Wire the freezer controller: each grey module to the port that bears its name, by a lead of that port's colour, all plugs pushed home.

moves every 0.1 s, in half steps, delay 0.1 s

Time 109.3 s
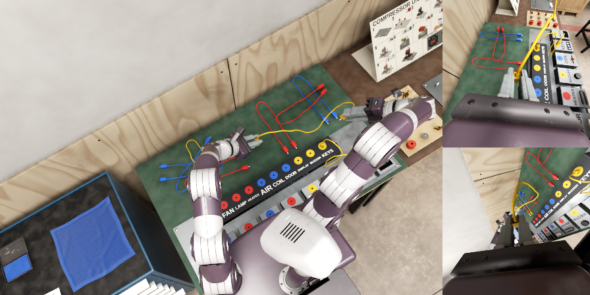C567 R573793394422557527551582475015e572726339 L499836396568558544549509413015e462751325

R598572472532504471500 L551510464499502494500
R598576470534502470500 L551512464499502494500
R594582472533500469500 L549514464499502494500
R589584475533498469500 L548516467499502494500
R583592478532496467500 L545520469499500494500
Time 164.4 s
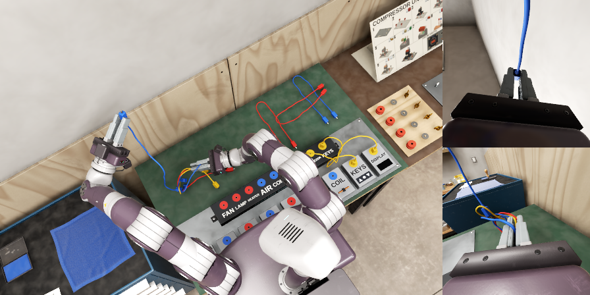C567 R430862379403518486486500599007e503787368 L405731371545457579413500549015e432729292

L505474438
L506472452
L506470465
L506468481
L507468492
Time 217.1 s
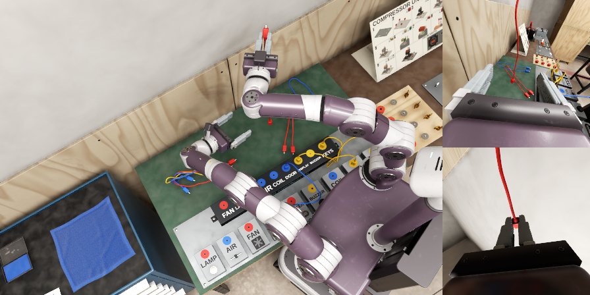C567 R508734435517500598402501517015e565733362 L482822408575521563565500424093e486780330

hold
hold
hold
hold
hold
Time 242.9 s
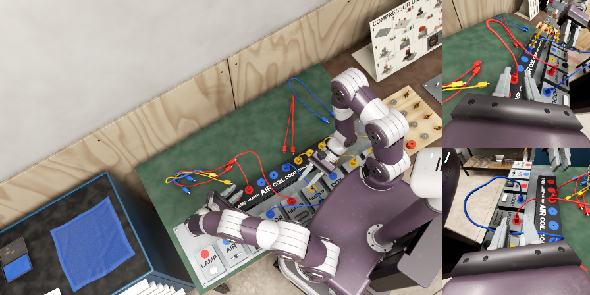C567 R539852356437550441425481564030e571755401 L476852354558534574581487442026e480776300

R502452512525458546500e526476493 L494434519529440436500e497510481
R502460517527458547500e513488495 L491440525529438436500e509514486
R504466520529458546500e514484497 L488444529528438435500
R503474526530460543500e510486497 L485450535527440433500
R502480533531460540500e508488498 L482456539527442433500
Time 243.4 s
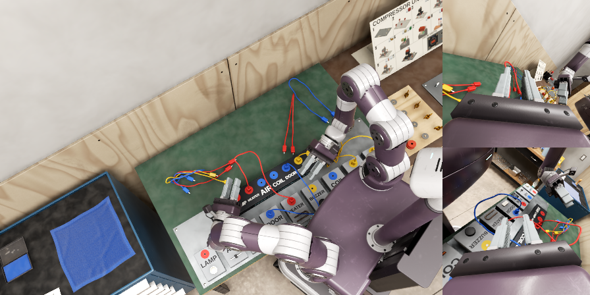C567 R540842361442542430424441528030e575750399 L473838360521492597584451478026e481777297

R502486538533460539500e504492498 L481464540527446433500
R500490543533460541500e503494501 L483470541527448433500
R499494544534460538500 L489476535529452436500e557498589
R501500545533462537500e497498499 L494478531528454442500e582494581
R500504543533462537500e496502509 L497478524529458448500e601488568
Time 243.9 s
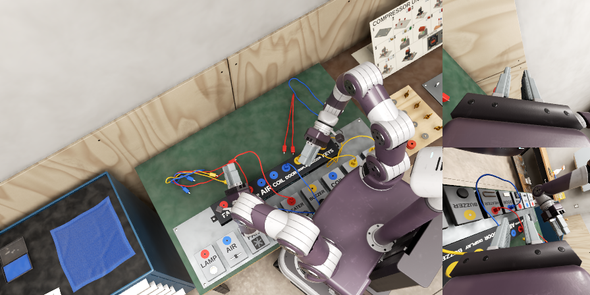C567 R539840372453545424449416481030e577748399 L469829370465472590549413492026e490778314

R499506541530466534500 L501476518529462457500
R499506532525472525500 L502480512525468466500
R499506519516482517500 L502488508517478477500
R499502507509492509500 L501494502509488488500
R500500500504498503500
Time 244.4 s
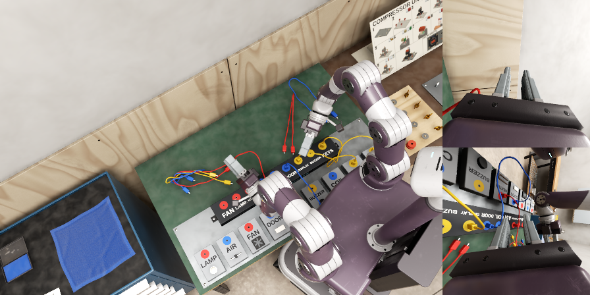C567 R539842381461551423478414454030e576749401 L469825375435472570523404483026e510774327

hold
hold
hold
hold
R502498495
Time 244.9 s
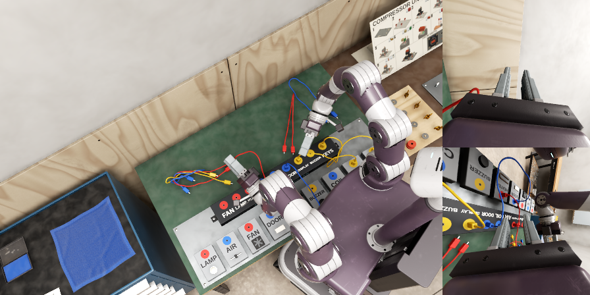C567 R539842381461552424478414453030e576749401 L469825375434472570523404483026e511774328

hold
hold
R501500497
hold
hold
B502496504
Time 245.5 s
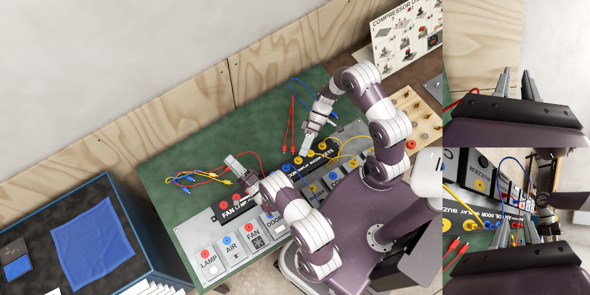C567 R539842380461552424478414453030e576749401 L469825375434472570523404483026e511774328

B506484517
B512469534
B517458546
B519455548
B517460543
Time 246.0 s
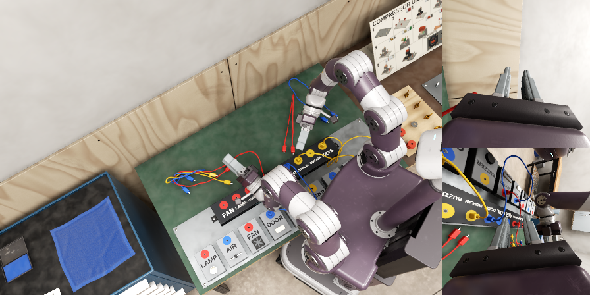C567 R537842389469552420483414451030e571749411 L467825377427472563524404485026e514774333

B512472531
hold
hold
hold
hold
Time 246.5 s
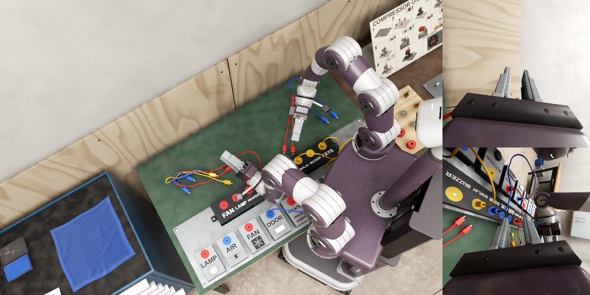C567 R534842394475552418487415450030e566748422 L465825377423472557525404486026e515774339

hold
hold
hold
hold
R502498495501498502500 L502496495502498499500
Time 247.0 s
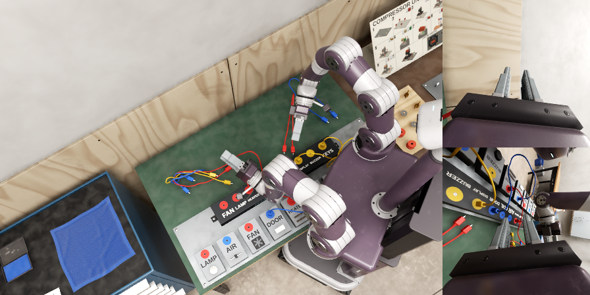C567 R534842396475551418487414450030e566749422 L465825379423472557525404487026e515774339

R500502504507490510500 L502492499510490493500
R500508516513482520500 L501486506518480483500
R500518525519470531500 L500484513531468470500
R500526530524460540500 L501488515542458459500
R498532526525456541500 L505496513550452455500
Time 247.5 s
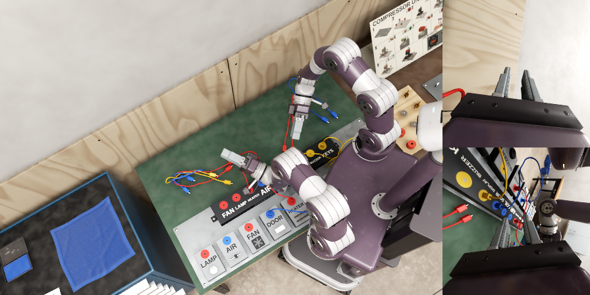C567 R533845400479556420510420441030e565750423 L465823380410477538513404474026e523770344

R498538522525458541500 L511506512556450452500
R498542517525460539500 L518516513558450453500
R499542514524460537500 L525524516559448454500
R499544512525462534500 L526530515560446459500
R499548510524462532500 L526534515559444461500
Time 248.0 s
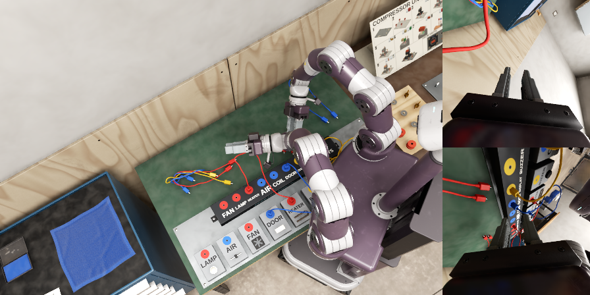C567 R533856406487566426559446440030e561755425 L468826385401510490499428431026e536764352

R499550507525464530500 L525540514559440466500
R501550506525464530500 L528546514556438470500
R502550504523462531500 L528552514553436472500
R504552503523460531500 L529556516554436473500
R505554497521458530500 L530564518555436480500
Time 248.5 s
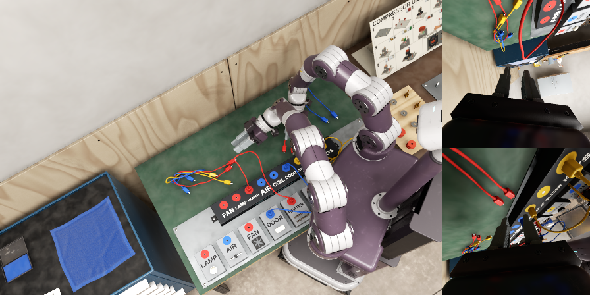C567 R533870408490577437588478458030e558760424 L475838390426551456530467410026e535768361

R508552493517458527500 L531564520553438485500
R509542491511466521500 L524552514540450490500
R505528493508476514500 L514534509527468495500
R505512493504488507500 L507516501515484499500
R503502496
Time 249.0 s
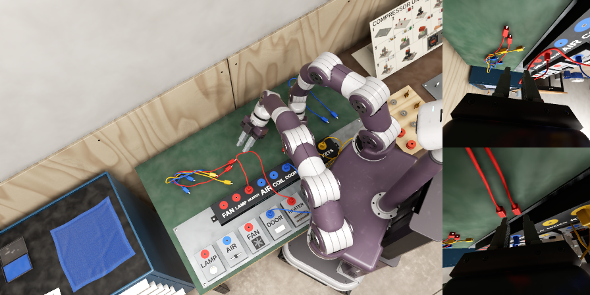C567 R534881407492582443599499486030e555767424 L481851395452574453565494424026e530775365

hold
R501498497500500500500
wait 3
L501498497
R501500497
R504508498500498500500
R504518498
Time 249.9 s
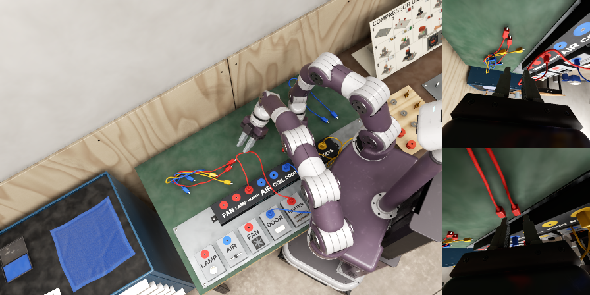C567 R535881407492582443599500486030e555768424 L481852395452575453565495425026e529775365

R504526498
R502532499
R501528497
R501520497
hold
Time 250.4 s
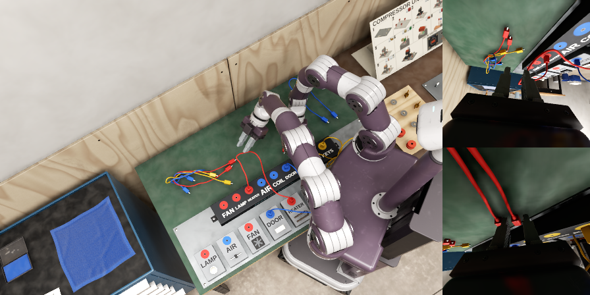C567 R535888407493582443599500487030e554775426 L481852395452575453565495424026e529775365

R501502497501500502497
hold
hold
hold
R499502498502500499473
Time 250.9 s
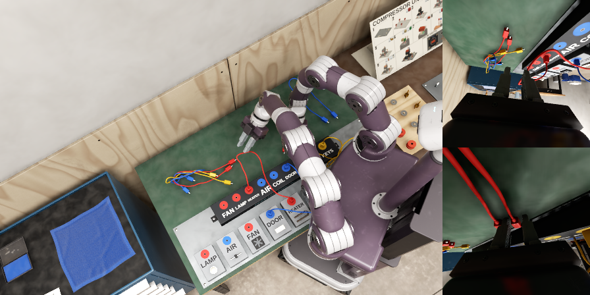C567 R535889407493582443599500487027e554775426 L481852395452575453565495424026e529775365

hold
R495502498501500502500
hold
R497500499
R499488498
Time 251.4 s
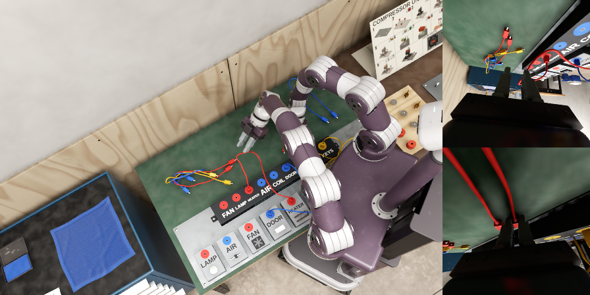C567 R535889407493582443599500488015e553775426 L481852395452575453565495425026e529775365

R500474500 L498498501499504503500
R504456503500504504500 L490494510500516513500
R507446510499508507500 L480488522500532525516
R512450514500510509500 L471482538499550537500
R513458516503512510500 L464480551498562547500
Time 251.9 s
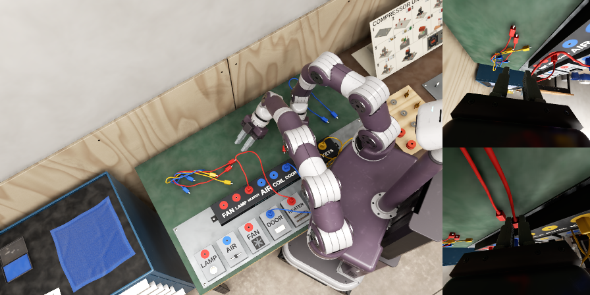C567 R536881408489582444599503484015e557768425 L479851397441570459557500418042e531775365

R515468515507508508500e518480499 L466478559495570550500e528518485
R514476513510504506500e530476488 L472480565493574549500e516512487
R514482509511502503500 L482484569492576548500
R514486506512498501500 L491486568491576546500
R514488506512494501500 L501490570489578542500
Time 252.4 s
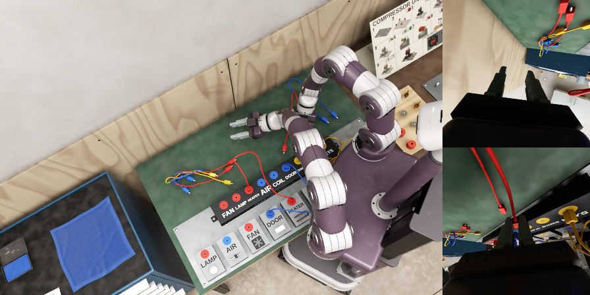C567 R539873412479584450597511478015e566760423 L471846413406535505497506400042e537778362

R513488507512492501500 L509496568487578539500
R513488507512492501500 L520502562488580536500
R512486505511490499500 L530504552490578533500
R513484502509488500500 L540508540490578528500
R511482503507486501500 L548510531491578525500
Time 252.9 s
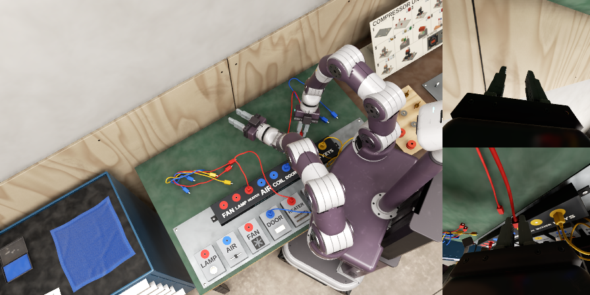C567 R543871414482589457598513486015e568754420 L474845431424507564435484425042e532784357

R510482501506486499500 L558512519492580523500
R509482500506486499500e497490495 L564514509493576517500e458520457
R507486496504490498500 L552512499494558510500
R505488497502494499500 L535506493495540507500
L520500494497522504500
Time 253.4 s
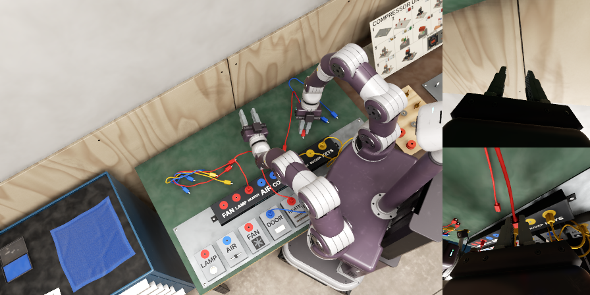C567 R545866415488591461599513499015e570749417 L488849435479505598408466481042e520788348

hold
hold
hold
hold
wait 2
R501498497 L500496496
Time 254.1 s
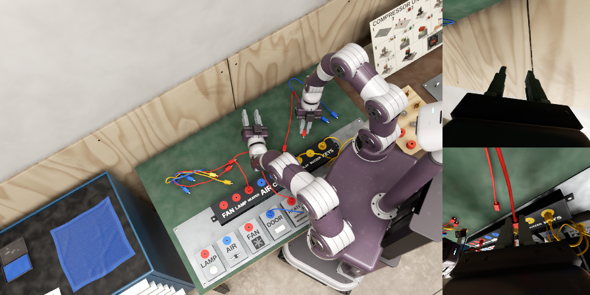C567 R545866415488591461599513500015e570749417 L490849435485505599407465488042e519788347

hold
hold
hold
B501501497
B504504489
B508509477
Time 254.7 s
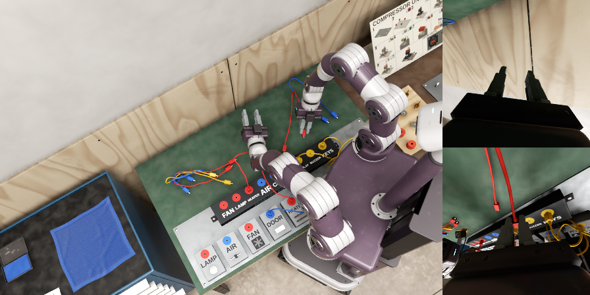C567 R545866415488591461599513499015e570749417 L490849435485505599407465488042e519788347

B513514464
B517519452
B521522443
B524525435
B527527427
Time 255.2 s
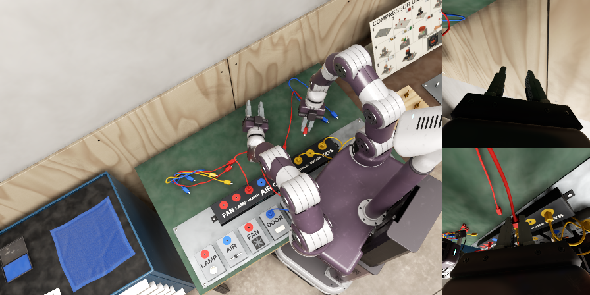C567 R548866418481591464597513480015e572749415 L497849448504505600407465506042e509788357

B529529423
B529529421
B529529422
B529529423
B527527428
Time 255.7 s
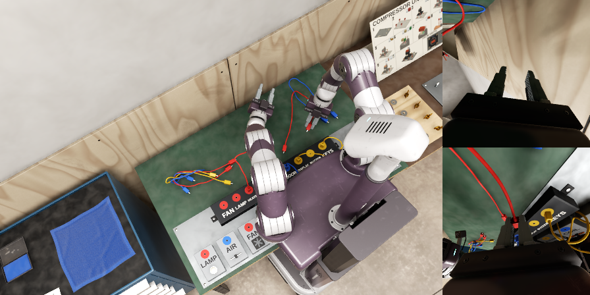C567 R552866422472591470589513456015e574749413 L510849464529505595411465529042e500788370

B524525433
B521521442
B518518452
B513514463
B509510475
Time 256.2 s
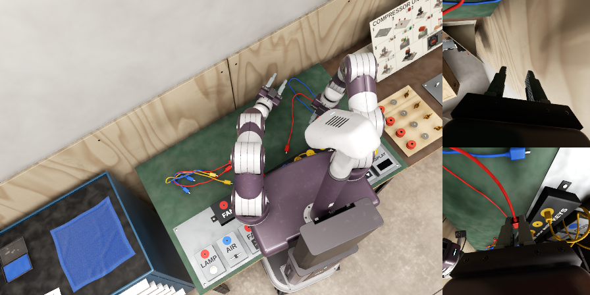C567 R556866424466591477577513438015e576749410 L524849474549505587419465548042e494788386

B504505487
hold
hold
hold
hold
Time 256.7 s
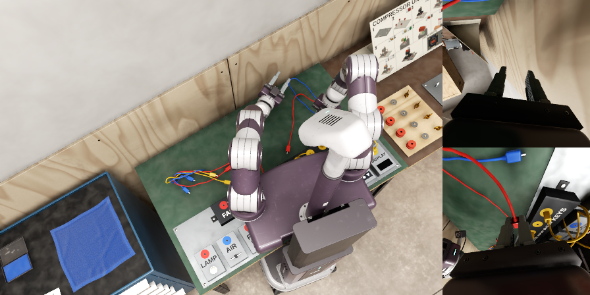C567 R557866424465591478575513435015e576749409 L527849475552505585421465551042e493788389

hold
hold
hold
R501492497502496499500 L508502482500518504500
R501488497502492499500 L519508463499538512500
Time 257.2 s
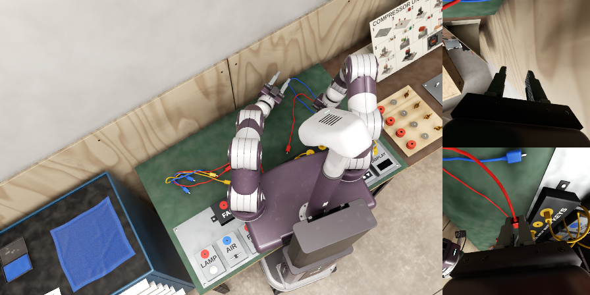C567 R557866424465591478576513436015e576749409 L527849474553505584422465552042e493788389

R498482492501490497500 L523518442496558522500
R497480486500488496500 L525526425494572531500
R496478484500486496500 L516534412493578538500
R493478483501486497500 L506540406491578543500
R492478481501486497500 L499542405493578547500
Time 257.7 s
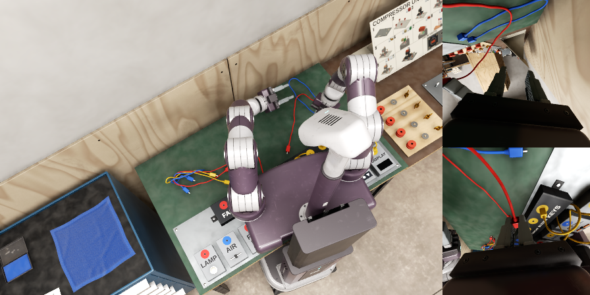C567 R556861422471592475582511444015e575746407 L533856457586527543472454584042e485785392

R494480480501484497500 L493542404494578551500
R495482482501484497500 L487542400494578551500
R496484484501484497500 L484540399494578551500
R496486484499482498500 L482542399493578549500
R493486483496482500500 L478544400491578550500
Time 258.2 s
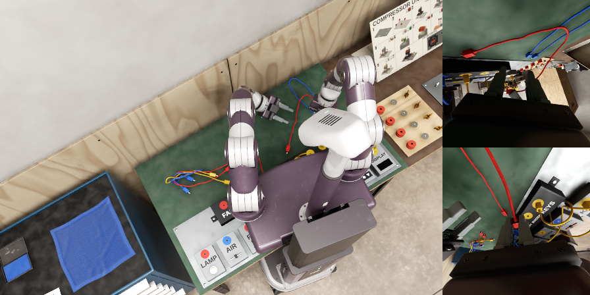C567 R555856417477593471590509458015e571741401 L530868430569568477558467575042e488779396

R493490483490480503500 L476548401491576550500
R495492482487480505500 L474548405491572546500
R496494484488484507500 L478540426494556535500
R496496488491490505500 L482530450496538522500
R496496493495494503500 L489516472498520513500
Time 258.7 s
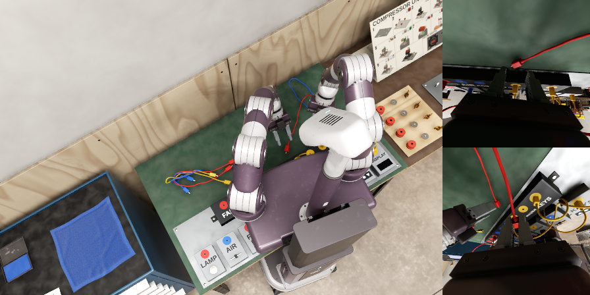C567 R554855414479589460595510471015e570742404 L525879411523582448593496536042e500780396

hold
hold
hold
hold
hold
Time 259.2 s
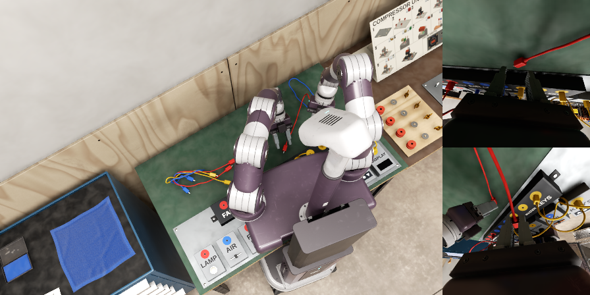C567 R553855414479588458596510473015e570743405 L524880409517582446595500531042e503781396

hold
hold
hold
L498500496
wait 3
Re499492512 L503502501501514493500
L503506505502530487500
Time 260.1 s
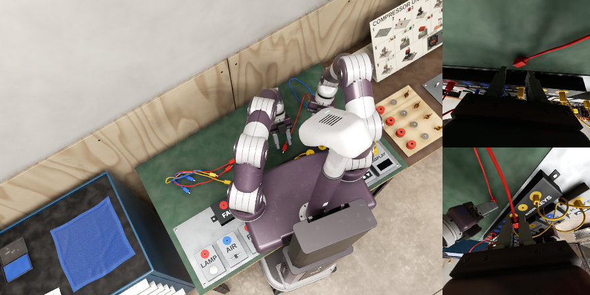C567 R553855414479588458596510473015e570743405 L524880409517582446595500530042e503781396

L503510510503536485500
L504512507501534486500
L502518504501522490500
L499528498
L498528496
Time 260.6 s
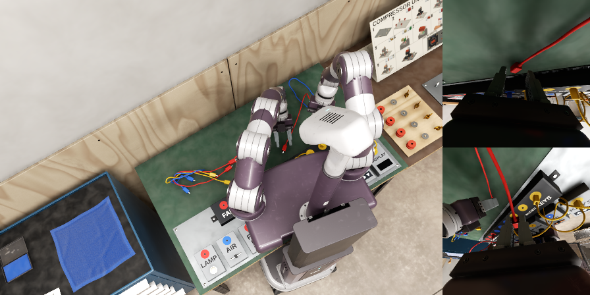C567 R554855414479588458596510473015e570742406 L525884411512581442599489504042e506787398

L499520498
L499510498
hold
hold
hold
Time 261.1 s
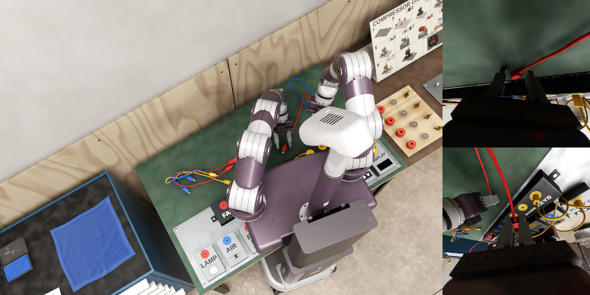C567 R553855413479588458596510473015e570742406 L525888411511581442599489504042e506790399

hold
L500504496502500499484
L500504496502500499460
L502504495501500497462
hold
R501498497
